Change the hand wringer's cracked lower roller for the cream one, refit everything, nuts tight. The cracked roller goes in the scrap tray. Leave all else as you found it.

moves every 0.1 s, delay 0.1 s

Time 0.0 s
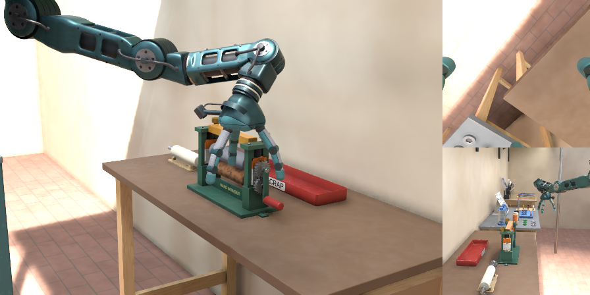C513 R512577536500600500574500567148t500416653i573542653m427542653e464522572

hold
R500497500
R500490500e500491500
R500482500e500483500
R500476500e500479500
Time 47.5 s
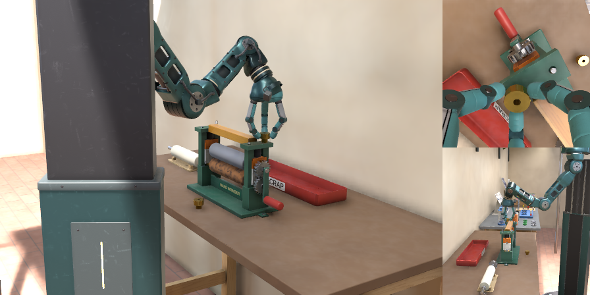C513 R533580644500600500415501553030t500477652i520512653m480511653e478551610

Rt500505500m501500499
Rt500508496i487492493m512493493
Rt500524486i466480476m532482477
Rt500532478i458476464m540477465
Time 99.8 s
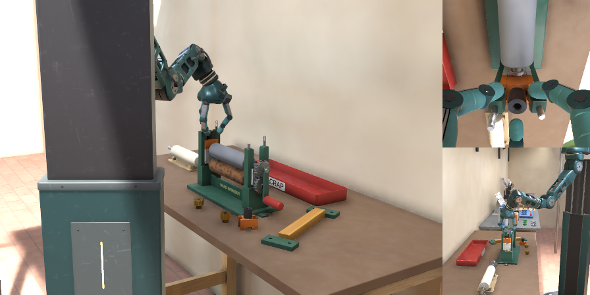C513 R494590696496600506400496498044t500475652i522513652m465520653e460543630

R500516500
R499508502
R499504502
R499500502
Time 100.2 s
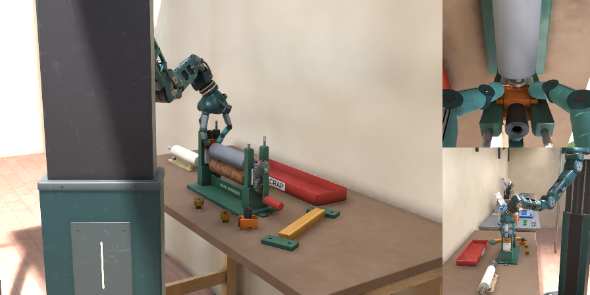C513 R494597696496600506400496498044t500475652i522513652m465520653e459544629

hold
Rt500500501
Ri499499501
Rt500501501m509495500
Ri498499500m510494500
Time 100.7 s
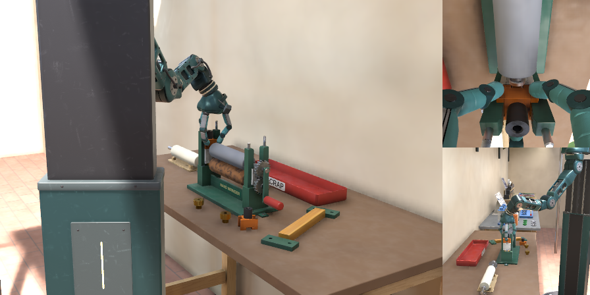C513 R494596696496600506400497498045t500474653i523513653m465520653e459544630

Rt500501499i498499499m510494500
Ri498499498m510494499
Rt500502497m511494499
Ri497498497m511493499
Rt500503497
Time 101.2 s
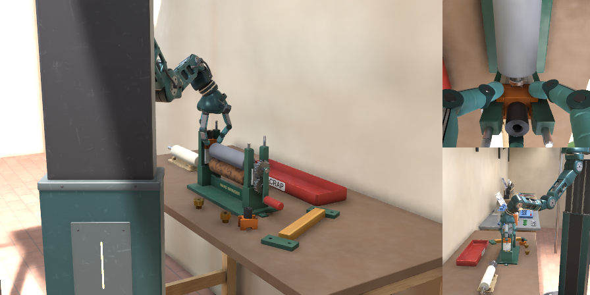C513 R494596696496600506400497498040t500474653i523513653m471517654e459544630

hold
hold
hold
R500490500
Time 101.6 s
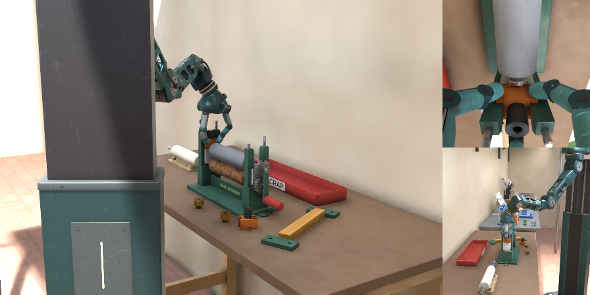C513 R494596696496600506400496498040t500474651i522513651m471517656e459544630

R500477500
R500465501
R500458501
R499457500
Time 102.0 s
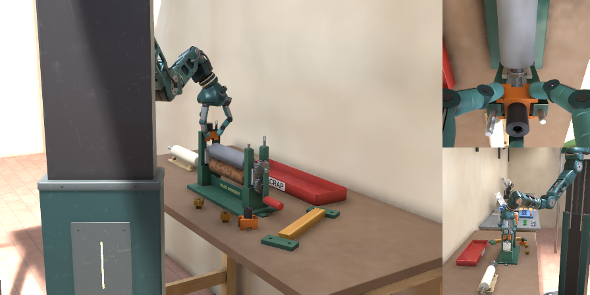C513 R494588697496600506400497498040t500474651i522513651m471517656e460543630

R499462498
R496473491499501500500
R493485483499503500500
R488503472500504500500
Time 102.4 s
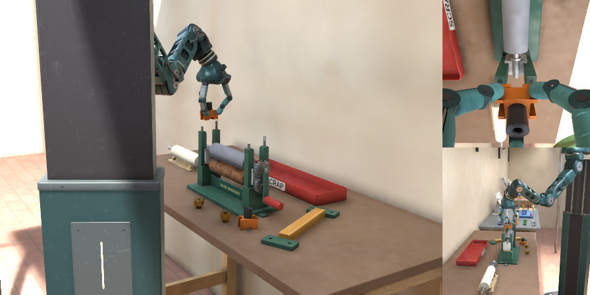C513 R493572695497600506400497498040t500475650i522513651m471517656e460540633

R484518464500504500500
R485533466499503500500
R488543471499503500500
R490549476500504500500
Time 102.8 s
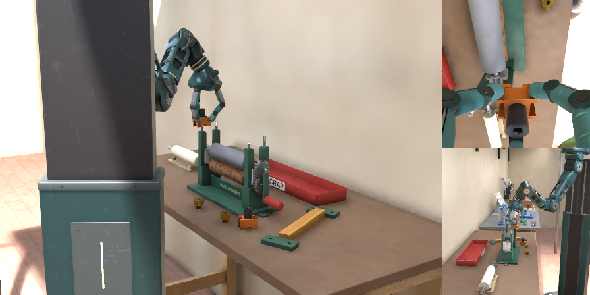C513 R487579682497600507400497504040t500475650i522513651m471517656e456551623

R491551480500503500500
R492551481500503500500
R492551481500503500500
R491550481500503501500
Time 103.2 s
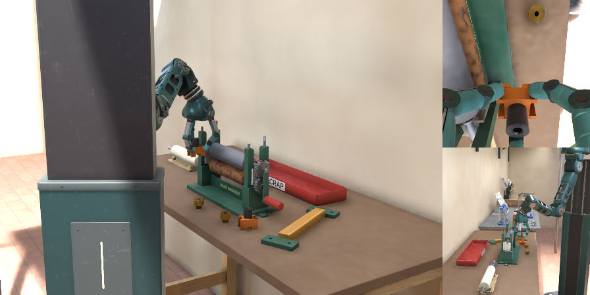C513 R483601672498600506400497509040t500475650i522513651m471517656e451561609

R491549481500503501500
R493546483500504500500
R495541487
R497530493500502500500
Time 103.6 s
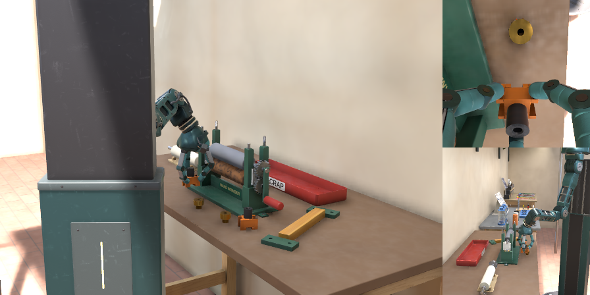C513 R480622664497600506401497514040t500475650i522513651m471517656e448565599

R499518498
R500508500
hold
hold
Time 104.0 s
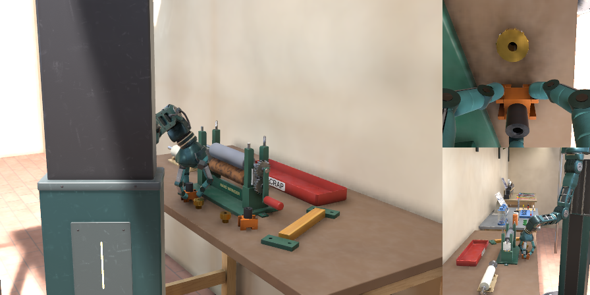C513 R479631663498600507401497516040t500475650i522513651m471517656e448566598

Rt500489500i510506500m491505500
Rt500484500i509505499m487507500
Rt500485499i508504498m487508500
Rt500491501i509505500m490506499
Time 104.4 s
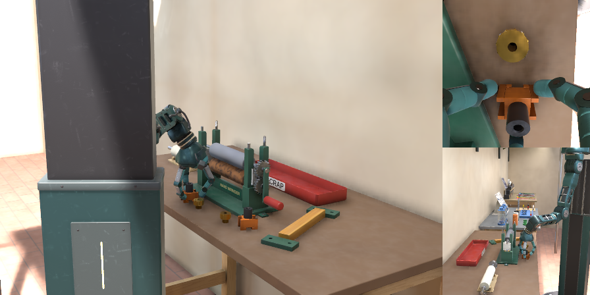C513 R479631662497600507401496516058t500463651i529517651m464521656e448566598

Rt500499502i505503502m497501498
Rt500502502i503502502m501500497
Rt500503501i500500502
hold
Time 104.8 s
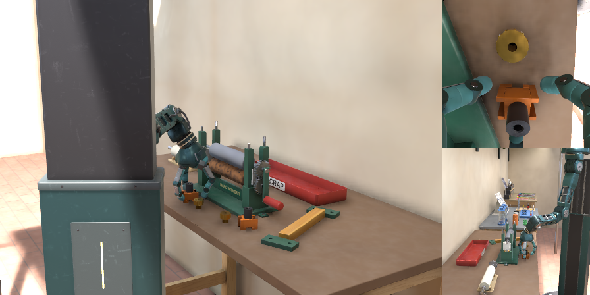C513 R479631662498600506401497516067t500461652i534520652m460523653e448566598

hold
hold
R500487500t500495500i504502500m502499499
R500473500t500489500i509505500m497501499
R501462500500499500500t500484501i513508500m492504500
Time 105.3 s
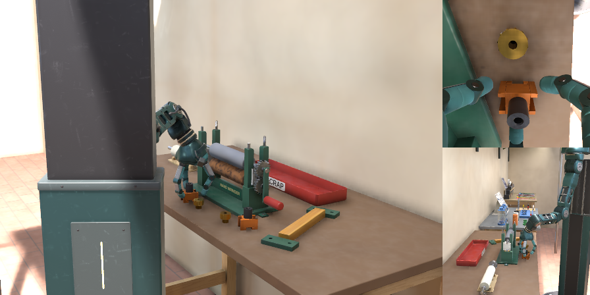C513 R479627663498600507401497516068t500459652i535520653m460523653e448566597

R502455499500498499500t500482500i516509500m487508500
R507451496500497499500t500482500i517510500m484509500
R513451493499494499500t500483500i516509500m484509500
R519453493498488498500
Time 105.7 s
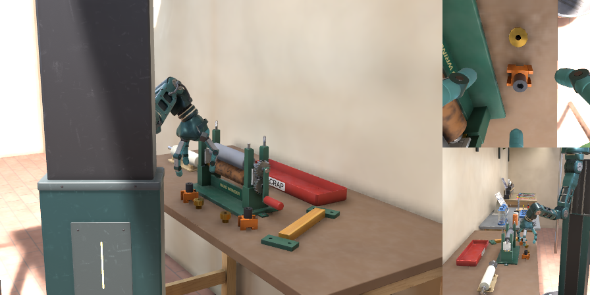C513 R481608661499600507401498512107t500438653i553531653m447531653e448566597

R523458494497482498500
R533469498497478499500
R542481502498475499500
R548493505498474499500
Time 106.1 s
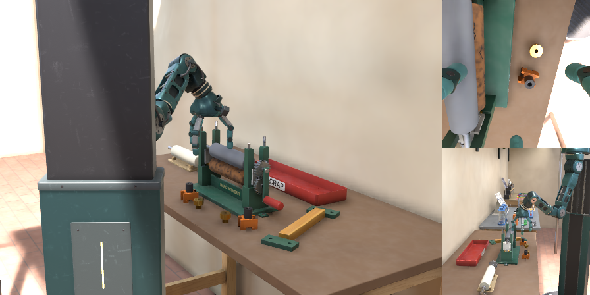C513 R493592660499600503401500484125t500429653i561535653m438536653e453564600

R548501506498475499500
R537508505498480499500
R523514503499485498500
R510521501500492499500
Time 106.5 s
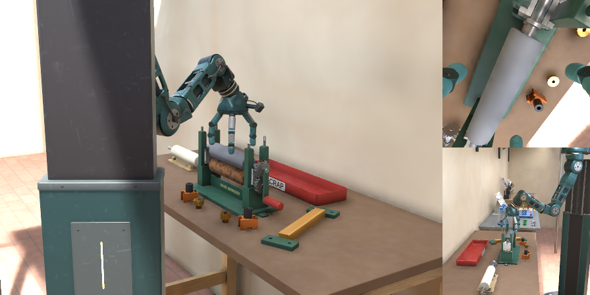C513 R511593662499600500412499452125t500429653i561535653m438536653e462561603

R502526500
R499523500
R499516500
R500508500
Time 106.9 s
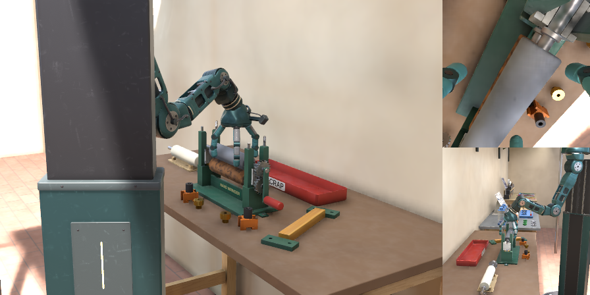C513 R513602662500600500414500448125t500429653i561535653m438536653e462562601

R500502500
hold
hold
Rt500525500i481489500m518490500
Rt500543500i475486500m525486500
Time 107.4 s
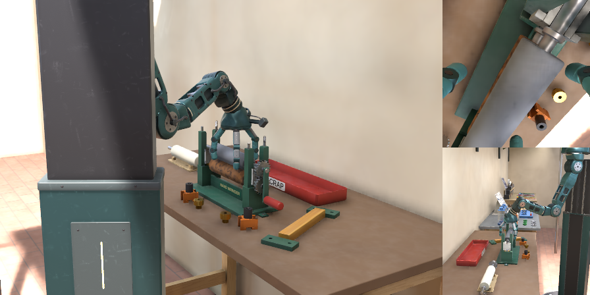C513 R513604662500600500414500448125t500429653i561535653m438536653e462563600

Rt500537502i477487499m524486499
Rt500530500i487493499m514492499
Rt500529497i492495499m509495499
Rt500533493i489493499m512493499
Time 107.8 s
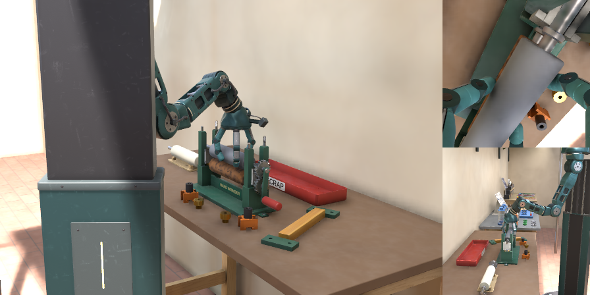C513 R513603662500600500414500448069t500465657i540523653m460523653e462563600

Rt500539487i484491497m517490497
Rt500539485i480489496m521488496
Ri477486494m525485493
Ri473485493m527484492
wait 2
R499488500
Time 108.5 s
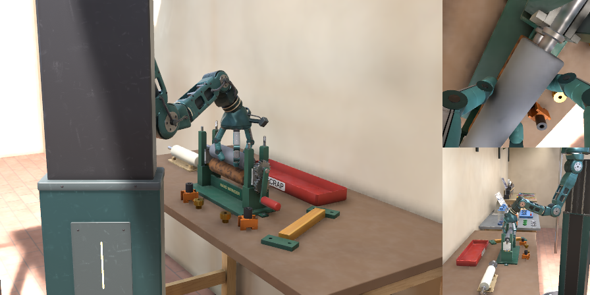C513 R513603662500600500414500448065t500466659i539522653m461523653e462563600

R499473500
R501456502
R500445500
R500446499
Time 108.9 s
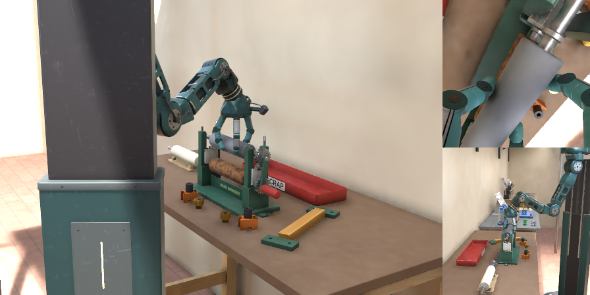C513 R513592662500600499414499448065t500466659i538522653m461522653e463561602

R498455499
R490472497500504500500
R479485494500508499500
R463499491500511499500
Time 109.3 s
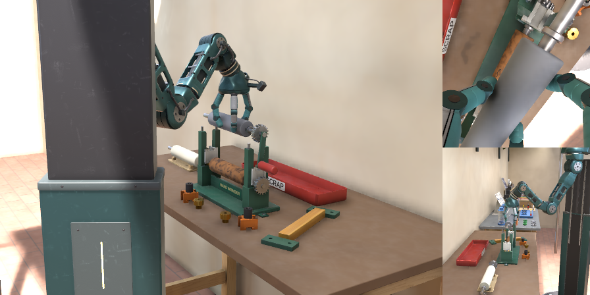C513 R510577661500600500412500452065t500466659i538522653m461522653e466558608

R451507490500513500500
R447515493500514500500
R449520498500515500500
R455526507500515500500
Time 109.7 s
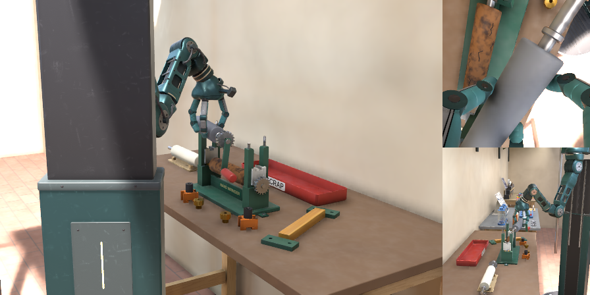C513 R489582658501600500405501470065t500466659i538522653m461522653e455563604

R461532515500515500500
R467535522500515500500
R471536526500515500500
R474536530501514500500
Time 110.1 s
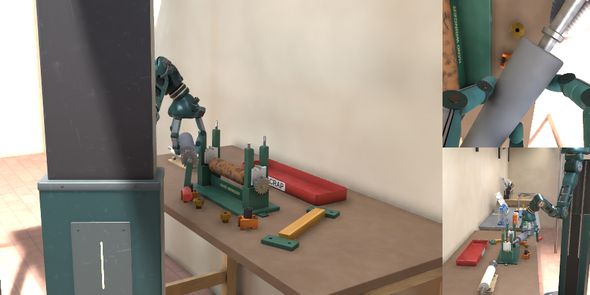C513 R473598665501600499400501493065t500466659i538522653m461522653e447564603

R475537530501513500500
R475538527501513501500
R475538524501513501500
R479538517502512500500
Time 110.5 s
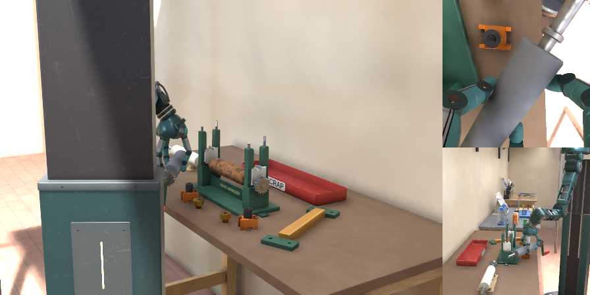C513 R462616678500600499401501513065t500466659i538522653m462522653e443559613

R485535509502509500500
R492525503501505500500
R498514501
R500504500
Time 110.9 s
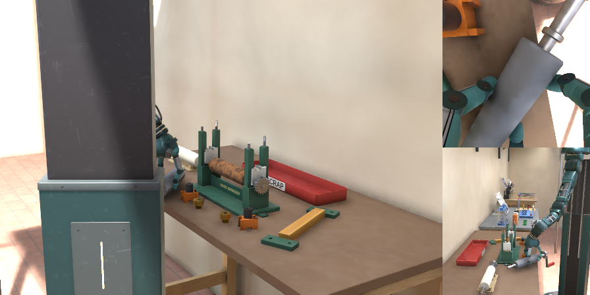C513 R457630682501600499403501524065t500466659i538522653m462522653e440553622

hold
hold
R500497499t500499498i520511500m480511500
Rt500471496i530517497m470517497
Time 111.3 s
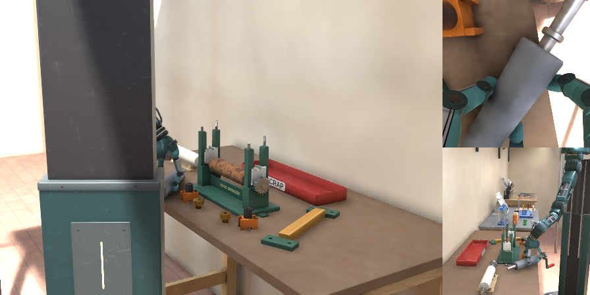C513 R457632682500600500403500524065t500466659i538522653m461522653e440552623

Rt500473495i530517496m470517496
Rt500470495i530517492m471517492
R500503498t500491496i506503498m495503499
Rt500505499i495497502m506497502
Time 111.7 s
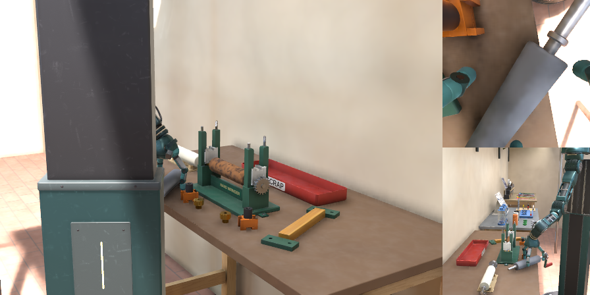C513 R457631682501600500403501524136t500436654i571541650m429541649e440552623

R500502500t500512500i488493504m512493504
Rt500511500i491495502m509495502
Rt500507500i495497501m505497501
Rt500504499
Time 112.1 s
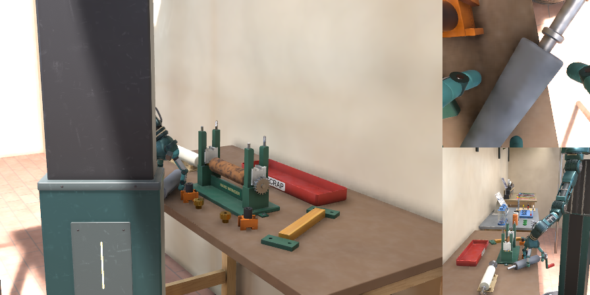C513 R457631682501600500403501524113t500447653i562536652m438536652e440552623

hold
hold
hold
hold
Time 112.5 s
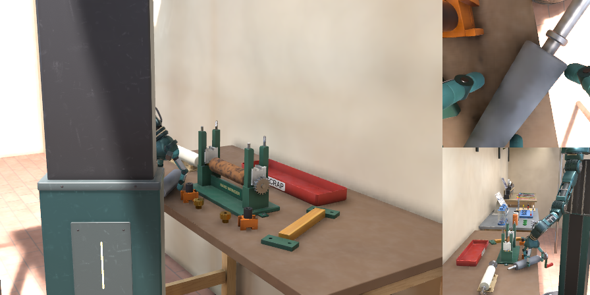C513 R457631682501600500403501524109t500450652i560535653m440535653e440552623

hold
hold
R500488500t500493501i497498500m503498500
R501475500t500499501i492495500m508495500
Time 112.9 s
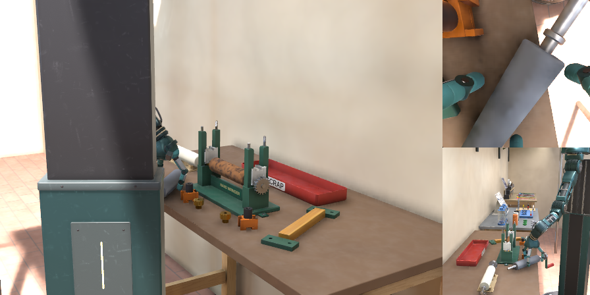C513 R457631682501600500403501524109t500450652i560535653m440535653e440552623

R504465500t500502500i490494500m510494500
R509460500t500504500i490494500m510494500
R517457502i490494500m510494500
R524458503500499500500t500501500i490494500m510494500
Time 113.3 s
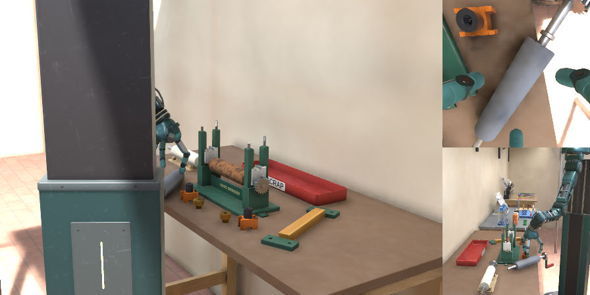C513 R459615682501600500403501524093t500450653i550529653m450529653e441555620

R528459505500498500500t500489500i490494500m510494500
R529459508500497500500i490494500m510494500
R528459511501497501500i490494500m510494500
R527460513501496501500i489494500m511494500
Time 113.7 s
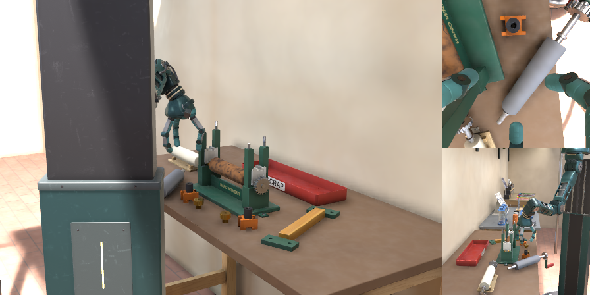C513 R472597684500600501402500520082t500441653i538522653m462522653e446553622

R529464516502493501500t500507500i496498499m504498499
R532471518503491501500t500519498i486492495m514492495
R535486518503489501500t500506500i497498500m502499500
R535499516503489501500t500505500
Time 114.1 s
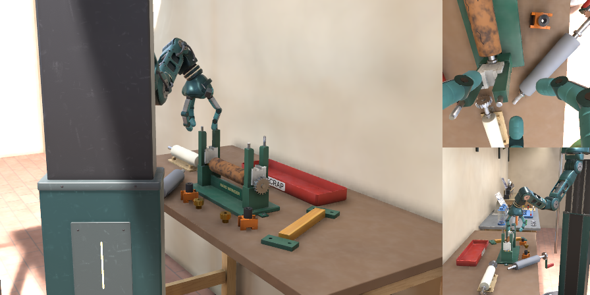C513 R485583692498600504400497509058t500451652i527516650m473516650e454546629

R525510511503492501500t500505500
R513515506503495501500t500512500
R504511502t500512500
Rt500506500i498499499m503498499
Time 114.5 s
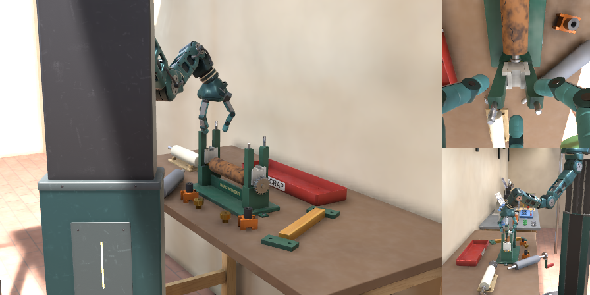C513 R494587696495600507400495498055t500458652i528516652m471517652e460544630

R500500500500500499500t500511497i484491494m516491494
Rt500502500i501500500m499500500
R500500500t500510500i497498501m489507501
Rt500507502m486508503
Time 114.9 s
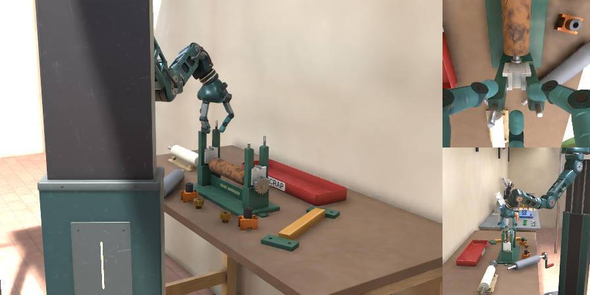C513 R494587696496600507400496498039t500467651i522513650m478513650e460544630

Rm489506501
hold
Rt500501500
hold
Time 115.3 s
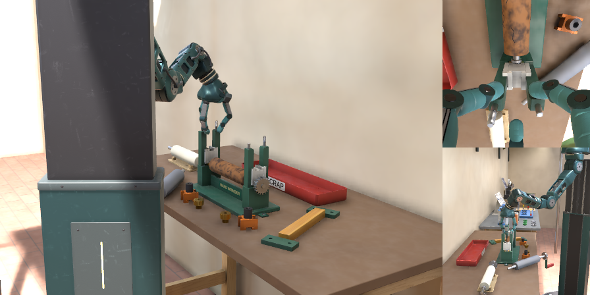C513 R494587696496600507400496498045t500474653i522513652m464521652e460544630

hold
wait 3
R500511500
R500522500
R500530500
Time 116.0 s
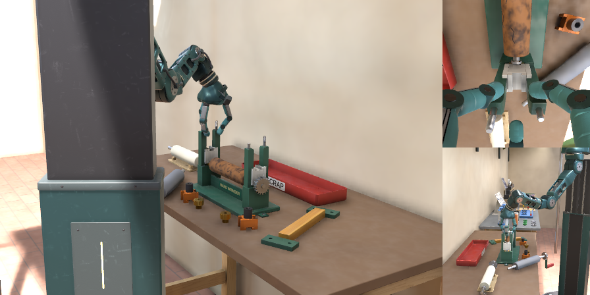C513 R494591696496600507400496498046t500474653i522513652m464521652e460544629

R500533500
R500530500
R500522500501499500500
R499511501
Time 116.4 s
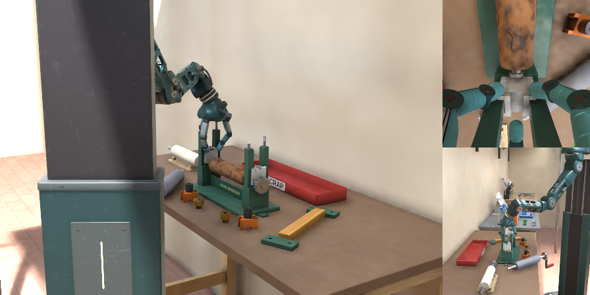C513 R494603696496600507400496498046t500474653i522513652m464521652e459545628

R498504502
hold
hold
Rt500501499m510495500
Ri499499501m509495502
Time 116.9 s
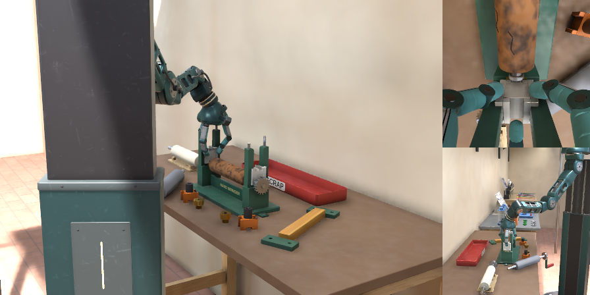C513 R494605696496600508400496497046t500474653i522513652m464521652e459546628

Rt500502499m509495502
Ri498499500m510494500
R500500501i497499499m511493499
Rm512493498
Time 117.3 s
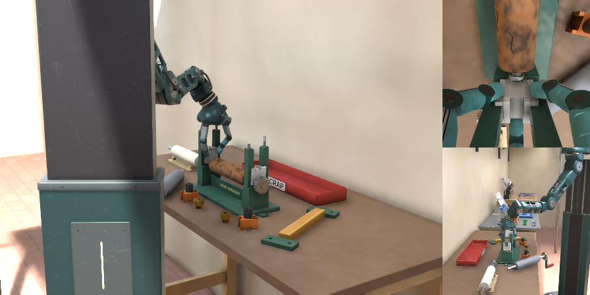C513 R494605696496600508400496497040t500474652i522513653m471517655e459546628

Rt500503500i497498498
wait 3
R499488501
R499473501
R500461501
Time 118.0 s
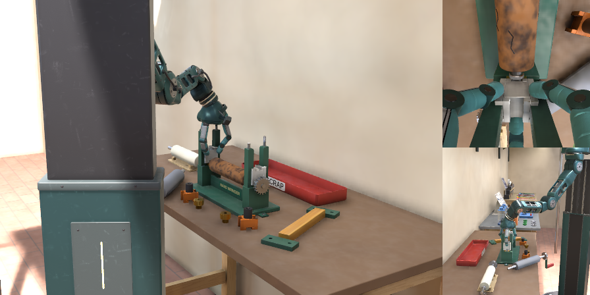C513 R494603696496600508400496497040t500474653i522513653m471517656e459546628

R500454500
R499450500
R499451501
R500456501
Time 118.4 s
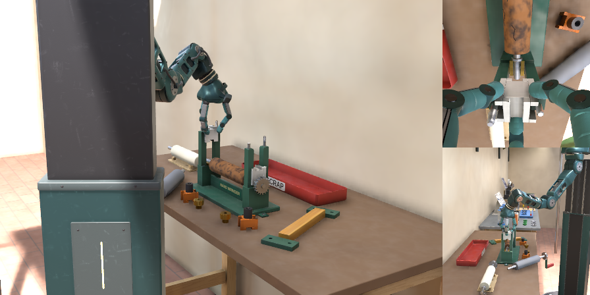C513 R494585696496600508400496497040t500474653i522513652m471517656e460544630

R500464498
R500482488499498501500
R500500476499495501500
R499516464500493500500
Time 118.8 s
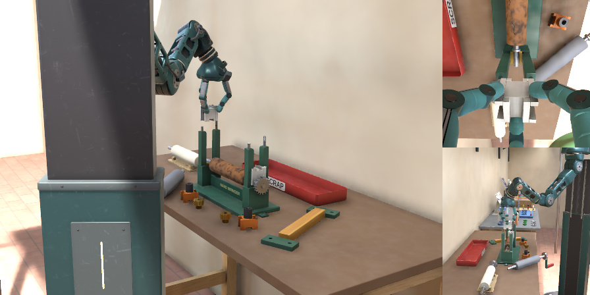C513 R494570695496600508400496496040t500474653i522513652m471517656e461541633

R499524456500493500500
R499528452500493500500
R499529453500493500500
R498530454500493500500
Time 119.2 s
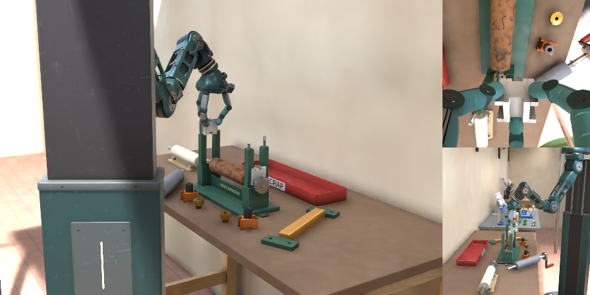C513 R493579677495600507401496486040t500474653i522513652m471517656e459555617

R499531454499494501500
R499531454499493501500
R499532455500492500500
R500534457500491500500
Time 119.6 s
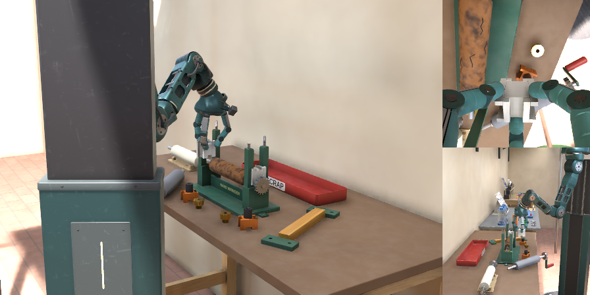C513 R493593657493600506403495475040t500474653i522513652m471517656e454566596

R501537460500490500500
R503541465500489500500
R505545470500490499500
R504544476500494499500
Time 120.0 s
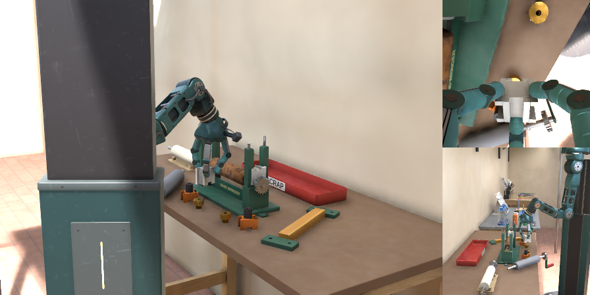C513 R493609639492600506408495461040t500474653i522513652m471517656e446570577

R503539482500497500500
R502528490
R500518497
R500508501501500499500
